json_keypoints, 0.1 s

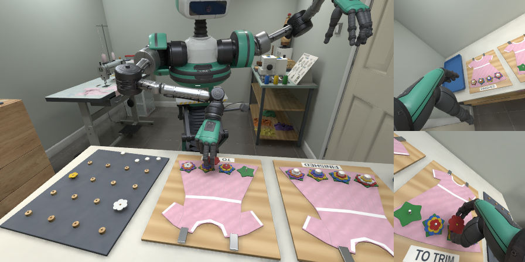R 520 -38 860, 2 -1 -100, 89 -45 2, 44, tips 15 17 124, 24 75 126, 6 76 125, -10 43 56, -22 42 51. L 446 396 1221, 0 0 -100, -100 0 0, 96, tips 15 12 123, 21 -106 124, 4 -106 125, -13 -107 122, -28 -104 102. Base. Camera 1083 -152 1264, -89 10 -45, 13 99 -3
{"right": {"points": [517.3, -36.2, 979.9, 491.4, -23.2, 859.2, 548.2, -51.9, 860.7], "thumb": [15.2, 16.8, 124.3], "index": [23.6, 75.4, 125.5], "middle": [6.1, 75.5, 125.4], "ring": [-9.9, 43.1, 55.7], "little": [-21.7, 41.8, 50.5]}, "left": {"points": [446.2, 395.8, 1340.6, 388.4, 396.0, 1220.5, 504.4, 395.8, 1220.7], "thumb": [15.0, 12.0, 123.1], "index": [21.1, -105.7, 124.2], "middle": [4.0, -106.2, 125.3], "ring": [-12.5, -106.9, 121.5], "little": [-28.2, -104.4, 102.2]}, "base": [0.0, 0.0, 0.000]}

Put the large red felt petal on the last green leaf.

{"right": {"points": [529.9, 20.6, 978.5, 511.0, 30.6, 857.9, 554.7, 8.5, 859.2], "thumb": [15.9, 28.6, 122.6], "index": [22.8, 68.8, 124.7], "middle": [6.1, 69.7, 123.7], "ring": [-10.0, 43.4, 55.6], "little": [-21.0, 41.0, 51.2]}, "left": {"points": [446.1, 395.9, 1340.5, 388.3, 395.9, 1220.4, 504.3, 395.8, 1220.6]}}
